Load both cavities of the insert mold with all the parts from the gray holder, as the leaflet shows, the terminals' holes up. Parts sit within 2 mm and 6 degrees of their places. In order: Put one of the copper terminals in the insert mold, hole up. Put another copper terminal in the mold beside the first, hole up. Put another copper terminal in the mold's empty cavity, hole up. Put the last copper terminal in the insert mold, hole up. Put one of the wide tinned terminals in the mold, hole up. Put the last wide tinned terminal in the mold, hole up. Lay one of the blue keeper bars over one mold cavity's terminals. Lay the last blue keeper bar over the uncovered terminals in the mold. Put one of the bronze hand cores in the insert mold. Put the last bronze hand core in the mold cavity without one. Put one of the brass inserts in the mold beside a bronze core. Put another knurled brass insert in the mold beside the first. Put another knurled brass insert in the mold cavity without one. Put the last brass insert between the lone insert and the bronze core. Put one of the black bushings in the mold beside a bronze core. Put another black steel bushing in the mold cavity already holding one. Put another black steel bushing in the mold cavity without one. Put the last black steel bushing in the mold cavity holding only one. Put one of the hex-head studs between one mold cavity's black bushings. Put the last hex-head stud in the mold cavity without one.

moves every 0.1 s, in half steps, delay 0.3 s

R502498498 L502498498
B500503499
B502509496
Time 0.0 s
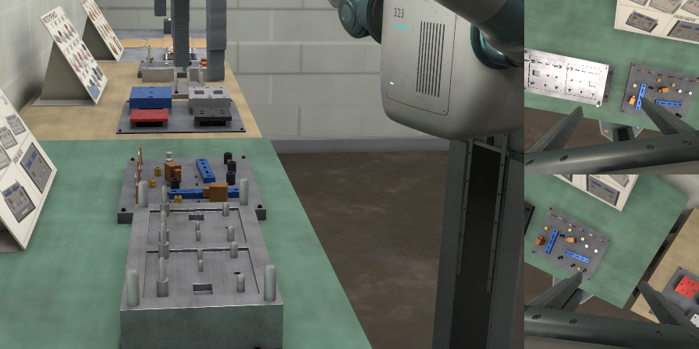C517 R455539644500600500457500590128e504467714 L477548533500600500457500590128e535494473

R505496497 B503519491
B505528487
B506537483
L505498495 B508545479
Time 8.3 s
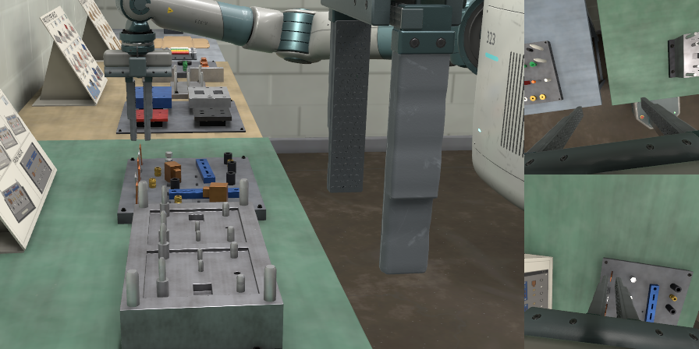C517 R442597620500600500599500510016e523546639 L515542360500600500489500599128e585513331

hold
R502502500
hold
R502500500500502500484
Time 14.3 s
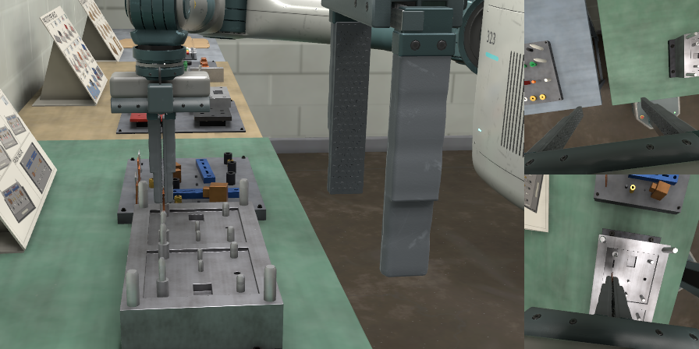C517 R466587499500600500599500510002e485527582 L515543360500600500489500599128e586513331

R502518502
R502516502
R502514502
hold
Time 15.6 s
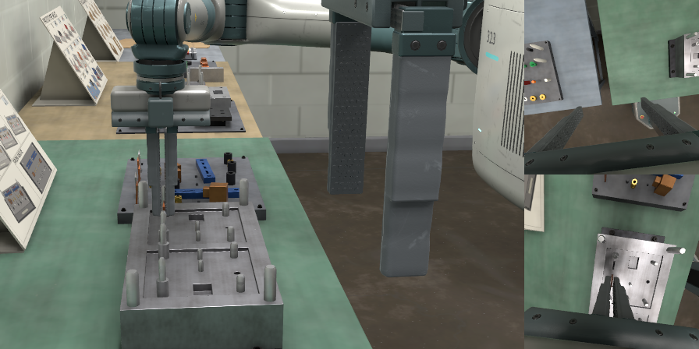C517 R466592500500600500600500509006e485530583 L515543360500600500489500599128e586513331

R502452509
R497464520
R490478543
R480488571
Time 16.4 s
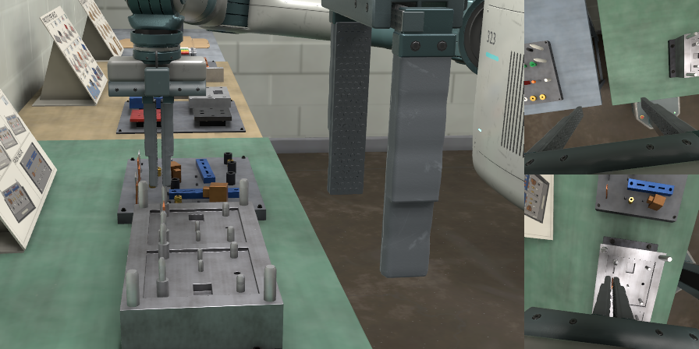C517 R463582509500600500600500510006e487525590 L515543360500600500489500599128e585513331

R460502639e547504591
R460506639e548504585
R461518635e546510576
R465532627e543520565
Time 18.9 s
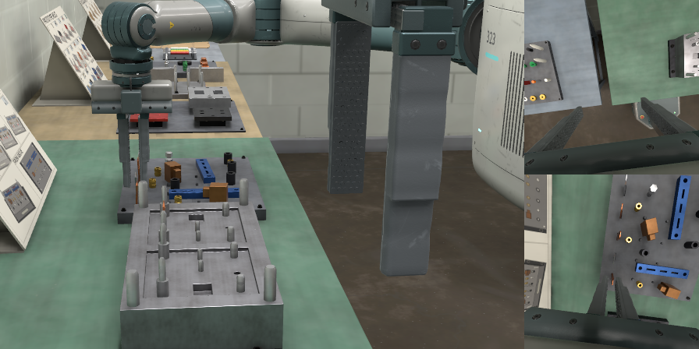C517 R448602558500600500600500510016e504536622 L515543360500600500489500599128e586513331

hold
R502498502500500500484
hold
hold
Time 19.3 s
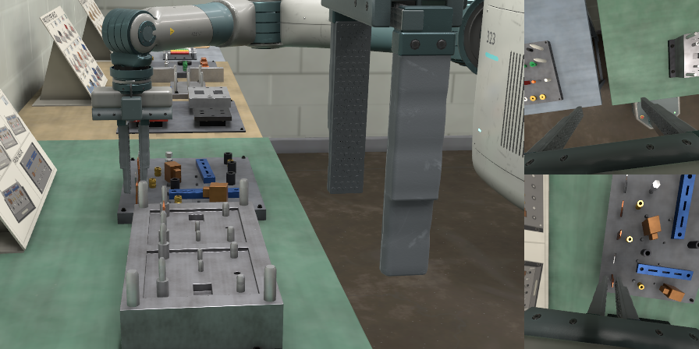C517 R448603558500600500600500510016e504536622 L515543360500600500489500599128e586513331

hold
R502498500
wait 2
R502484500
R502464500
R502432498
R506406493
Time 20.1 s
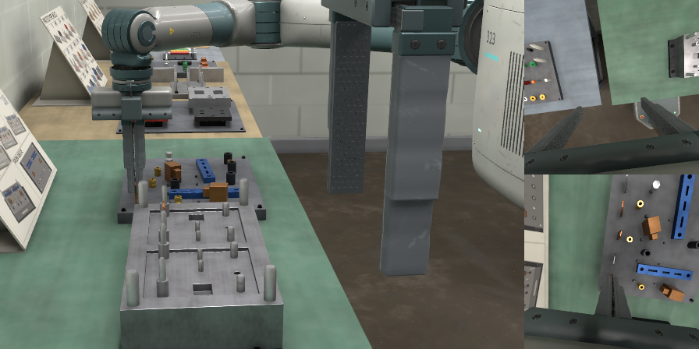C517 R448603558500600500600500510002e504536622 L515543360500600500489500599128e586513331

R511388472
R519386445
R527398416e463448446
R534418395e458450433
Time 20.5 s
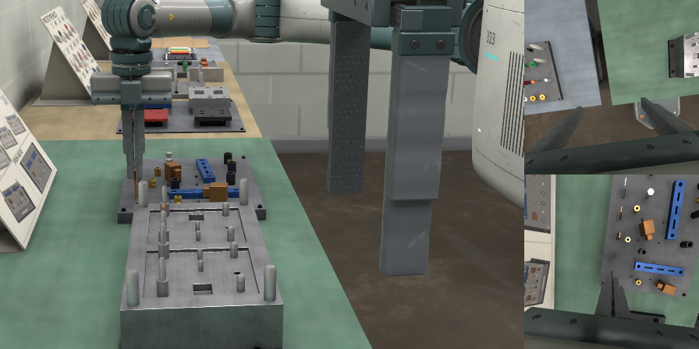C517 R448592557500600500600500510002e504531621 L515543360500600500489500599128e586513331

R538440377
R541458368
R543474364
R544486362
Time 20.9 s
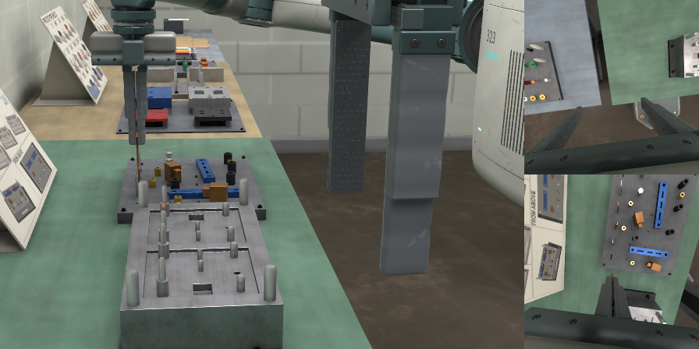C517 R452576543500600500600500510002e498523612 L515543360500600500489500599128e586513331

R544494362
R544498362
R540504370
R537510381
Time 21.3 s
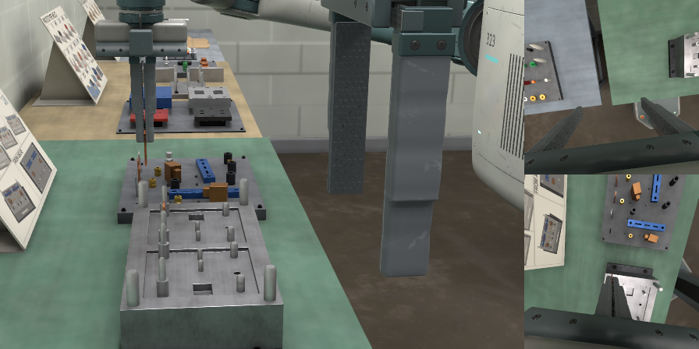C517 R459572521500600501600500510002e490520596 L515543360500600500489500599128e585513332

R530524404
R524540432
R515556460
R508564481
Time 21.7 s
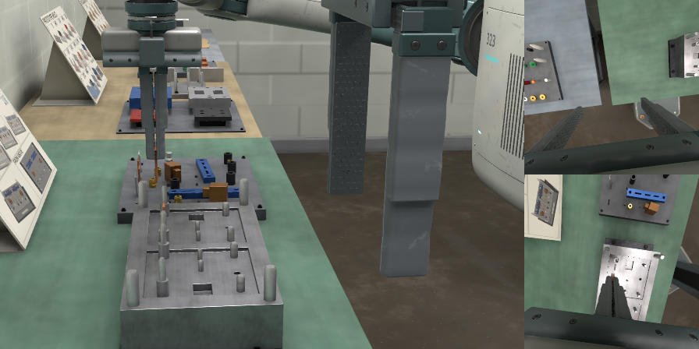C517 R465573500500600501600500510002e485520579 L515543360500600500489500599128e585513332

R503558495
R502544500
hold
hold
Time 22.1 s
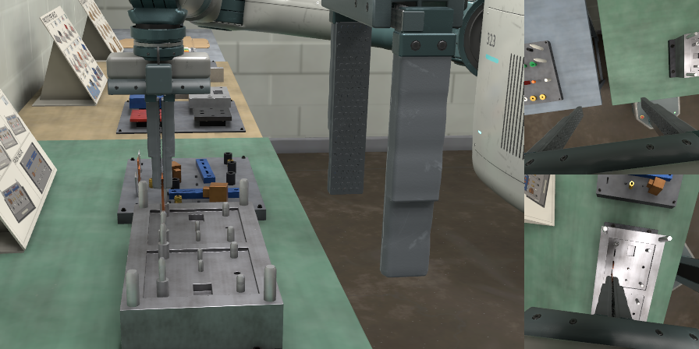C517 R467582492500600500600500509002e483525575 L515543360500600500489500599128e585513332

R503502503
hold
hold
hold
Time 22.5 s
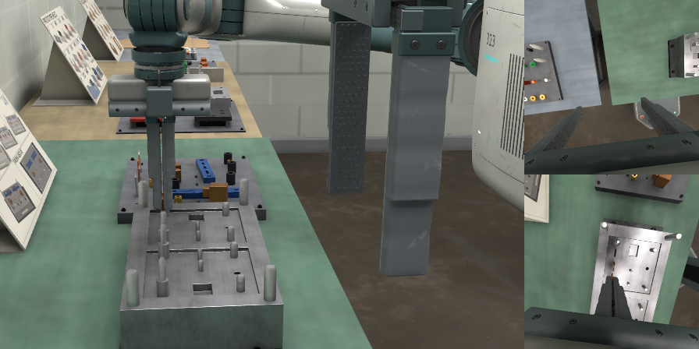C517 R467587492500600500600500510002e483527576 L515543360500600500489500599128e585513332

hold
R502500502
R502504502
R502508502
R502512502
R502516502
R502518502
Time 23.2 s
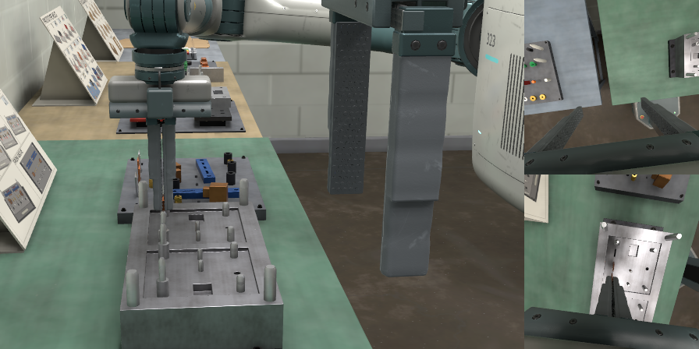C517 R467587492500600500600500510002e483528576 L515543360500600500489500599128e585513332

R502516502
R502514502
hold
hold
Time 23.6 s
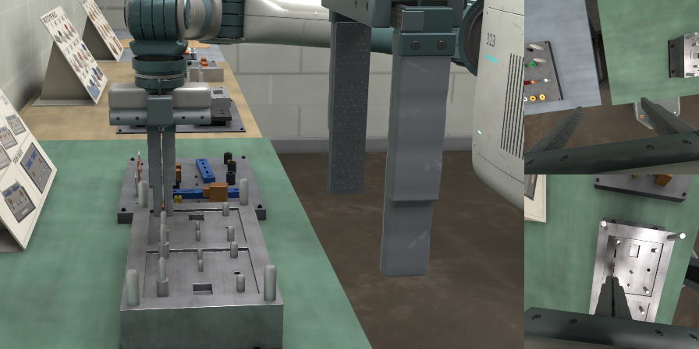C517 R467590493500600500600500510002e483529576 L515543360500600500489500599128e585513332

hold
hold
R502500502500500500510
R502500502500500500506
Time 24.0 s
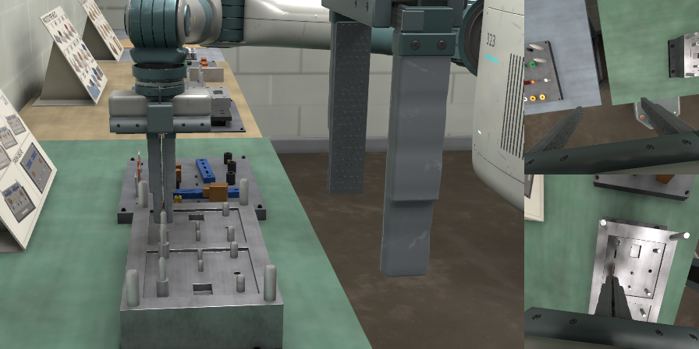C517 R467592493500600500600500510002e483530576 L515543360500600500489500599128e585513332

R502492502
R502478500
R502462500e500470498
R504448501e501462496
R502448509e502464500
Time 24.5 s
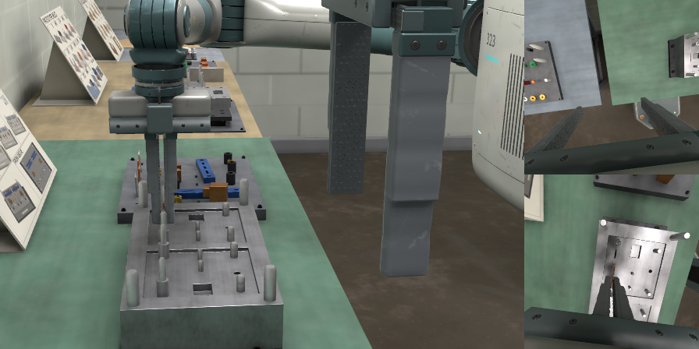C517 R467592493500600500600500510006e483530576 L515543360500600500489500599128e585513332

R500458516e503480507
R493472537
R487484565
R479492594
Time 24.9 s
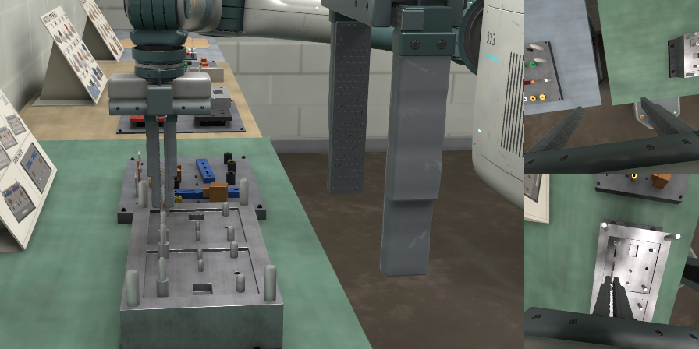C517 R467584493500600500600500510006e483524576 L515543360500600500489500599128e585513331

R475496617
R472498631
R471498637
R470498639500500500510
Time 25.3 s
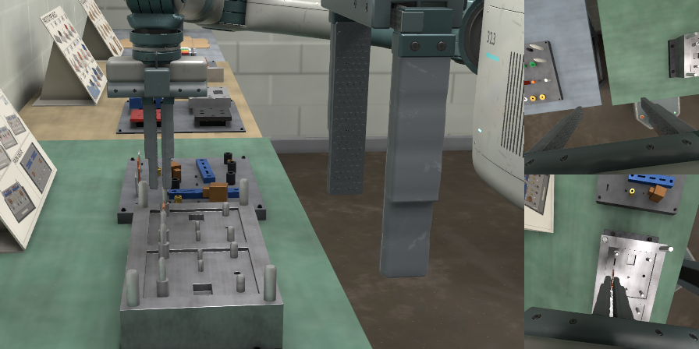C517 R464582503500600500600500510006e486524587 L515543360500600500489500599128e585513331

R470500639
R470500641
R470500641e552502586
R470498639e555498582
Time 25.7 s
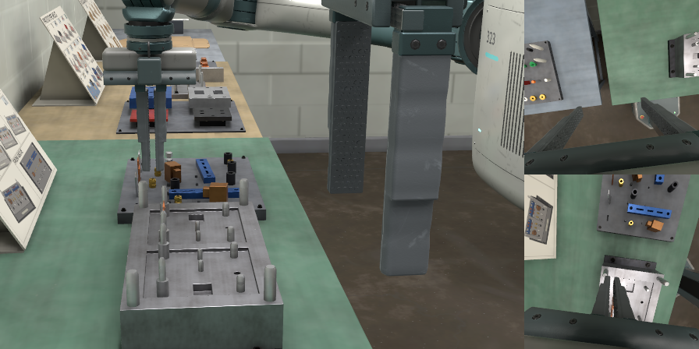C517 R459582525500600500600500510016e494526605 L515543360500600500489500599128e586513331

R470498639
R470502639
R470510639
R470522633
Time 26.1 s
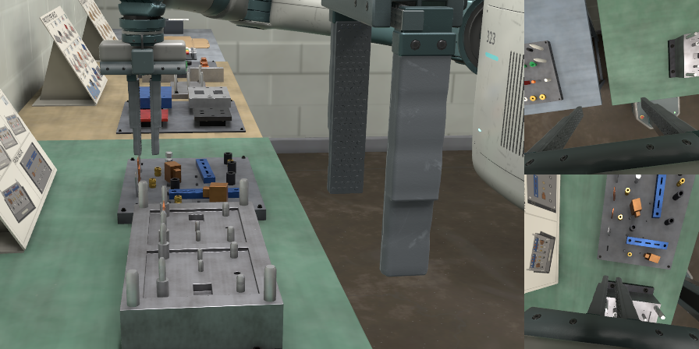C517 R454582548500600499600500510016e502526619 L515543360500600500489500599128e586513331

R474538623
R479552602
R484564578
R490560553
